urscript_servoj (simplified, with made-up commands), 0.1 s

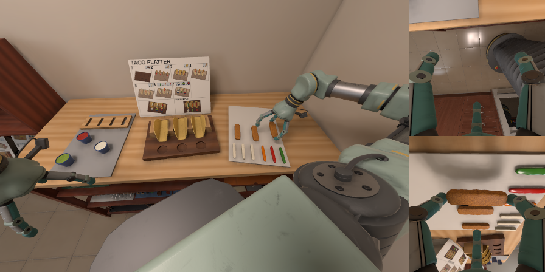R joints 62 97 -74 104 -100 79 46, 340 -530 72, 15 21 -96, -44 89 13, 107, tips 0 -67 147, 55 35 147, -46 26 147. L joints 100 58 -90 128 -118 114 -57, 381 259 169, 0 0 -100, 0 -100 0, 142, tips 0 82 147, 71 -41 147, -71 -41 147. Torso joints 374. Base. Head -29 50. Camera 91 -39 554, 56 -31 -77, -48 -88 0
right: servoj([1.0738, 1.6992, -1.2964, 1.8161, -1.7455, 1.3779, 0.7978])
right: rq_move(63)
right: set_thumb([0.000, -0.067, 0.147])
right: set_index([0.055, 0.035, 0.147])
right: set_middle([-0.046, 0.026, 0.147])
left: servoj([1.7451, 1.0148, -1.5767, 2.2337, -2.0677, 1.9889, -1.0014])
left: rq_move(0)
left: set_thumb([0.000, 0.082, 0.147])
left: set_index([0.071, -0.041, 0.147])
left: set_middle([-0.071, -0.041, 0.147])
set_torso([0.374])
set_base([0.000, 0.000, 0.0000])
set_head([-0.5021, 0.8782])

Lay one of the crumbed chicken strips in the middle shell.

right: servoj([1.1110, 1.6647, -1.1810, 1.9422, -1.8302, 1.5339, 0.8981])
right: rq_move(89)
right: set_thumb([0.000, -0.063, 0.147])
right: set_index([0.050, 0.029, 0.147])
left: servoj([1.7446, 1.0144, -1.5772, 2.2319, -2.0678, 1.9883, -1.0026])
